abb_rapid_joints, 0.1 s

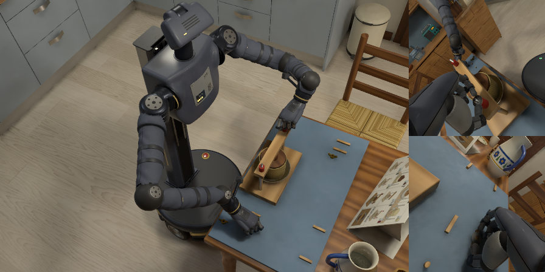R joints 81 57 -123 111 19 -44 91, 499 -259 775, 2 0 -100, 100 7 2, 17, tips 17 25 106, 17 69 107, 6 44 74, -10 40 66, -22 39 60. L joints 47 37 -36 110 91 -94 -43, 439 118 977, 1 -2 -100, 17 98 -2, 9, tips 18 -30 106, 18 -64 107, 6 -45 64, -10 -41 58, -22 -41 52. Torso joints 692. Base. Camera 843 -858 2295, -40 46 -79, 81 57 -8
T_ROB_R: MoveAbsJ [80.9,57.3,-122.5,110.9,19.1,-44.3,90.8], vmax, fine, tool0;
T_ROB_R: g_MoveTo 16.5;
T_ROB_R: Set_thumb [16.7,24.7,106.0];
T_ROB_R: Set_index [17.1,68.8,107.3];
T_ROB_R: Set_middle [6.4,43.7,74.4];
T_ROB_R: Set_ring [-9.7,40.1,66.3];
T_ROB_R: Set_little [-21.6,39.2,59.7];
T_ROB_L: MoveAbsJ [46.6,36.8,-35.7,109.9,90.7,-94.1,-42.6], vmax, fine, tool0;
T_ROB_L: g_MoveTo 9.5;
T_ROB_L: Set_thumb [17.9,-30.1,105.9];
T_ROB_L: Set_index [18.2,-64.3,107.0];
T_ROB_L: Set_middle [6.1,-44.8,64.3];
T_ROB_L: Set_ring [-9.7,-41.4,57.7];
T_ROB_L: Set_little [-21.6,-41.2,51.9];
Set_torso [692.0];
Set_base [0.0,0.0,0.0];

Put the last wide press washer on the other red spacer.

T_ROB_R: MoveAbsJ [80.7,57.1,-122.6,110.6,19.1,-44.3,90.9], vmax, fine, tool0;
T_ROB_R: g_MoveTo 16.8;
T_ROB_R: Set_thumb [16.9,24.3,105.5];
T_ROB_R: Set_index [17.0,68.6,107.8];
T_ROB_R: Set_middle [6.4,43.6,74.0];
T_ROB_R: Set_ring [-9.8,40.2,66.0];
T_ROB_R: Set_little [-21.3,39.2,59.3];
T_ROB_L: MoveAbsJ [46.3,36.8,-35.8,109.6,90.3,-93.8,-43.2], vmax, fine, tool0;
T_ROB_L: g_MoveTo 0.0;
T_ROB_L: Set_thumb [18.2,-32.7,104.6];
T_ROB_L: Set_index [18.2,-61.3,105.9];
T_ROB_L: Set_middle [6.2,-44.9,64.4];
T_ROB_L: Set_ring [-9.8,-41.2,58.0];
T_ROB_L: Set_little [-21.1,-40.7,52.1];
